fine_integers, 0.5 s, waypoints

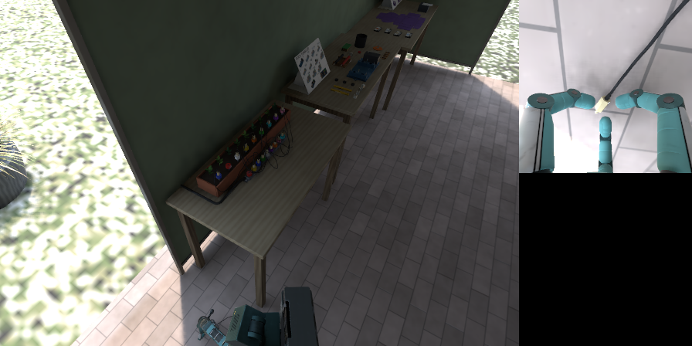R 378 -271 15, 9 6 -99, -56 83 0, 33, tips 0 -25 136, 21 12 136, -21 12 136. Base. Camera 10 319 2154, 0 -68 -73, -100 2 -1
37791,-27096,1510,-8989,29059,483,3314,0,-2524,13616,2148,1240,13610,-2127,1228,13631,0,0,0

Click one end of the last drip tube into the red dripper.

37744,-27100,959,-8983,29058,482,3344,0,-2571,13650,2118,1194,13567,-2150,1241,13645,0,0,-2
